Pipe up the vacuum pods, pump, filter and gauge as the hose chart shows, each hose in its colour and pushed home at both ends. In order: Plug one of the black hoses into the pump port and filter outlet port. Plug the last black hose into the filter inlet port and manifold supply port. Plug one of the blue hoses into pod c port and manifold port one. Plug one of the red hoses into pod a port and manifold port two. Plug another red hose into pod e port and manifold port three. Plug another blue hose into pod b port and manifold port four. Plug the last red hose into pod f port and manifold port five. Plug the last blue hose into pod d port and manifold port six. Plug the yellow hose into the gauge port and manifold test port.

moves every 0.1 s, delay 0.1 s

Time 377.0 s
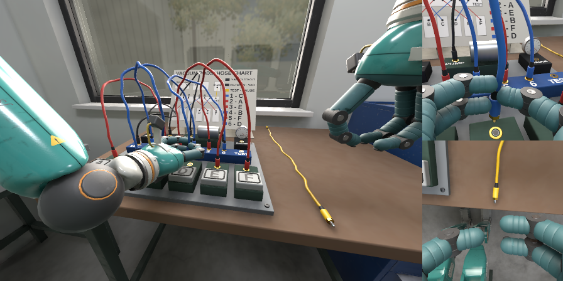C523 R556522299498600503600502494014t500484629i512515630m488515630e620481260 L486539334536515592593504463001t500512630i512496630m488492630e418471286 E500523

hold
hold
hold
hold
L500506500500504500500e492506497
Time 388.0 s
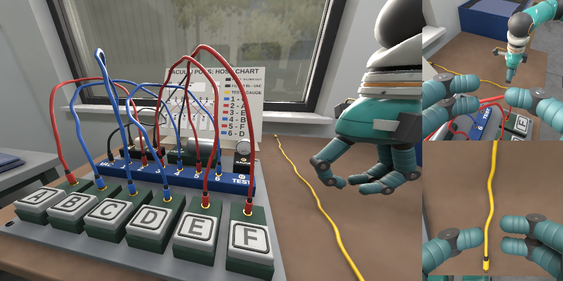C523 R557543298500600499599500488014t500484629i512515630m488515630e620489258 L487469307590542513514500401022t500520629i512481630m488481630e376447252 E500523

R501508500
hold
hold
hold
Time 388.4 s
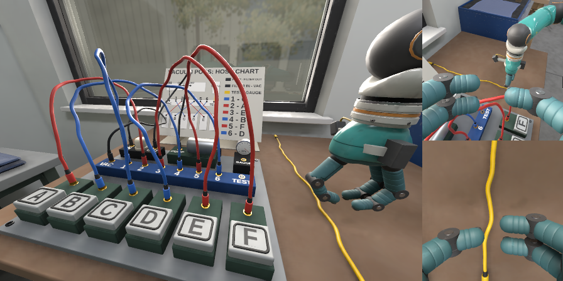C523 R557549298500600500599500488014t500484629i512515630m488515630e620492257 L487469307590542513514500401022t500520629i512481630m488481630e376447252 E500523

hold
R500499500
hold
hold
R500499500
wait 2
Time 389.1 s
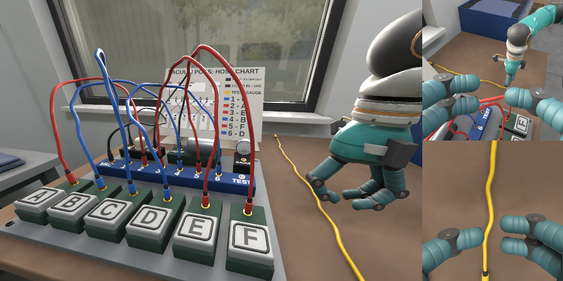C523 R557549298500600500599500488014t500484629i512515630m488515630e620491257 L487469307590542513514500401022t500520629i512481630m488481630e376447252 E500523

R499512500
R498523500
R498525499
R500520500
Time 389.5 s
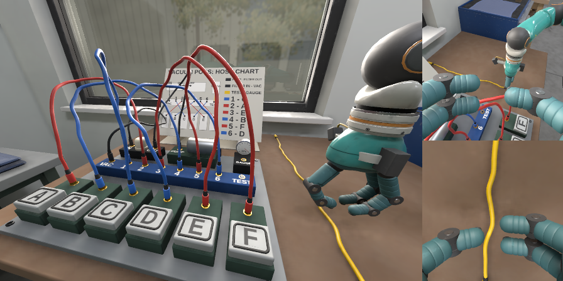C523 R557553298500600500599500488014t500484629i512515630m488515630e619494257 L487469307590542513514500401022t500520629i512481630m488481630e376447252 E500523

R500516500
R500513499
R500509500
R500506500
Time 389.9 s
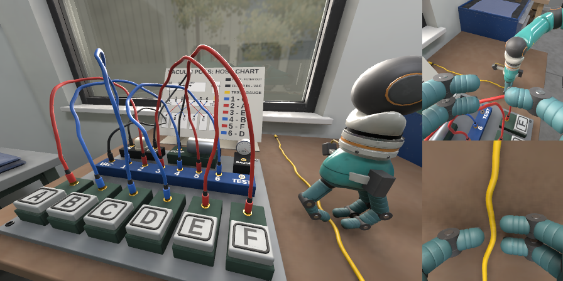C523 R557561298500600500599500488014t500484629i512515630m488515630e618498256 L487469307590542513514500401022t500520629i512481630m488481630e376447252 E500523

R500503500
hold
Rt500505500i500496500m500496500
Rt500506500
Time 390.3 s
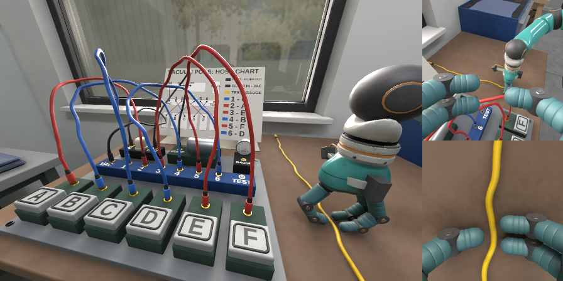C523 R557562298500600500599500488014t500484629i512515630m488515630e618498256 L487469307590542513514500401022t500520629i512481630m488481630e376447252 E500523

Ri500495500m500495500
Rt500504500i500495500m500495500
Rm500495500
Rt500503500i500496500m500495500
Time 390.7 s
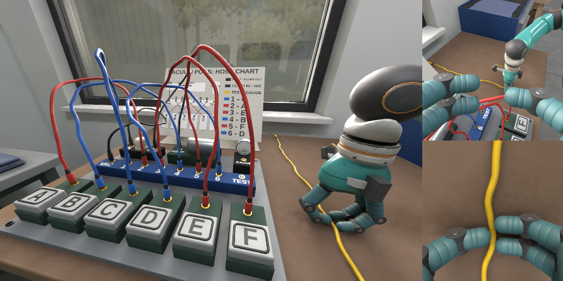C523 R557562298500600500599500488002t500490629i512509630m488509630e618498256 L487469307590542513514500401022t500520629i512481630m488481630e376447252 E500523

Rt500503500i500495500m500495500
Rt500504500m500495500
Rt500499500i500495500m500494500
Ri500494499m500494499
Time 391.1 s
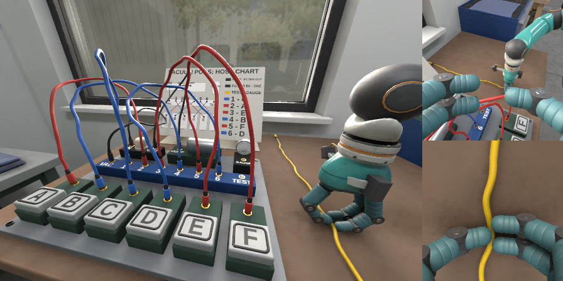C523 R557562298500600500599500488000t500491630i512507631m488507632e618498256 L487469307590542513514500401022t500520629i512481630m488481630e376447252 E500523

Rt500501499i500499499m500498499
Rt500505497i500498497m500497497
Rt500508496i500496497m500496497
Rt500509495i500494496m500494496
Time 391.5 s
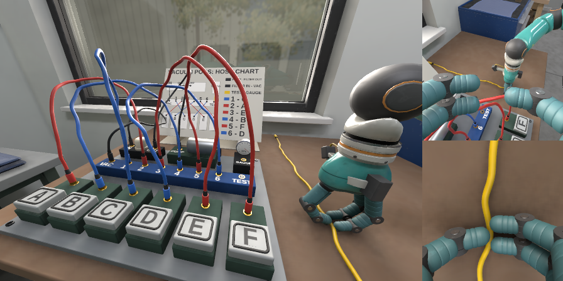C523 R557562298500600500599500488000t500489630i512506631m488505631e618498256 L487469307590542513514500401022t500520629i512481630m488481630e376447252 E500523

hold
hold
R500499500
R500487501
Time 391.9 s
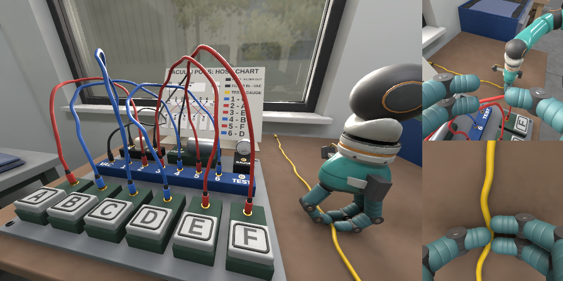C523 R557562298500600500599500488000t500490630i512506631m488505631e618498256 L487469307590542513514500401022t500520629i512481630m488481630e376447252 E500523

R500474502
R501468504502498501500
R502470506504497501500 L503500501500499499500t500502500i500499500m500499500
R504472511507496502500 L517501508499494496500
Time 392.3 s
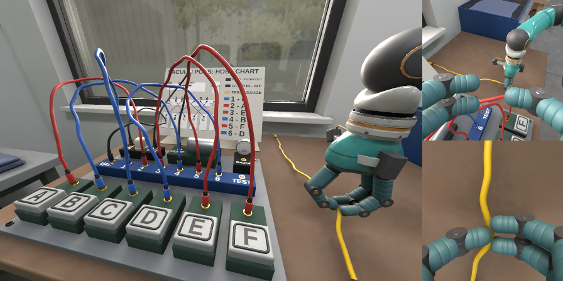C523 R557551299499600502599501489000t500490630i512506631m488505631e619494257 L487469307590542513514501401022t500520629i512481630m488480630e376447252 E500523

R505474515509494503500 L533502516499489492500
R508476519511493504500 L541502519499486490500
R509477522513492505500 L543502520499485489500
R509478522514491505500 L543500519499485489500
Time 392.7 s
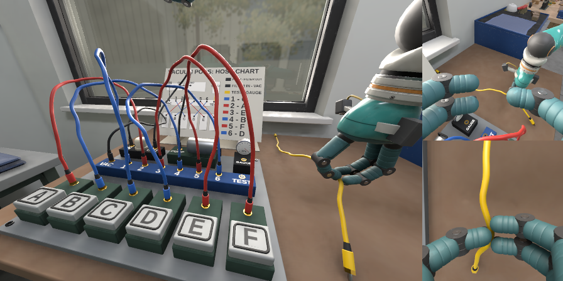C523 R560540306494598517600506499000t500490630i512506631m488505631e623487254 L501469313591532527529496405025t500522629i512480631m488480630e382445258 E500523

R508478522515491505500 L542501519498486490500e547460521
R509478523515491506500 L540502518498488492500e548468520
R509478523514491506500 L538504518498492494500e545484521
R509478523514491505500 L538505516497497496500e539499522
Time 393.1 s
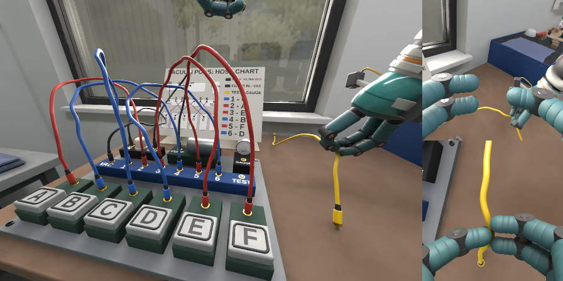C523 R563530317483592536598512515000t500490630i512506631m488505631e628482248 L519470321589520542545488411025t500522629i512480631m488480630e400432268 E500523

R508477523515491505500 L537506513496503499500
R509475522515493504500 L535508510495509502500
R511471522515495503500 L534508508495513504500
R512468520514497502500 L532510507494514505500
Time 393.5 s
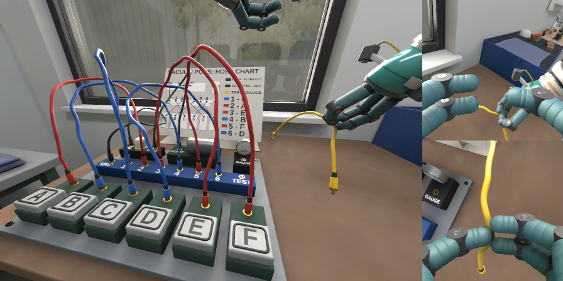C523 R567519326473581552595513529000t500490630i512506631m488505631e632478242 L535472326591523533538483409025t500522629i512480631m488480630e413437278 E500523

R513463519514499500500 L532511507494515505500
R513459518514501499500 L532512507494515504500
R514457517515503499500 L531515506495515504500
R514455517515504499500 L527520504496512504500
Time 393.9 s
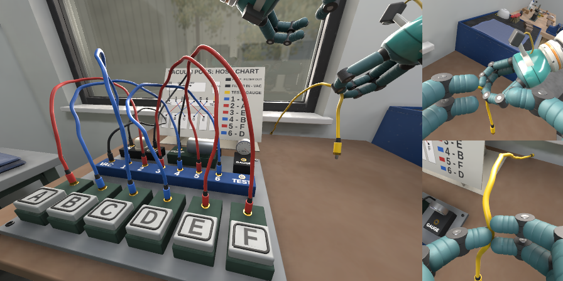C523 R572502335473569567595506532000t500491630i512506631m488505631e634473238 L549477329594532510518476405025t500522629i512480631m488480630e425455287 E500523

R513458515513503498500 L523526503496509503500
R508474509508502499500 L518534503497506502500
R503491503 L514542502499504501500
L512548501
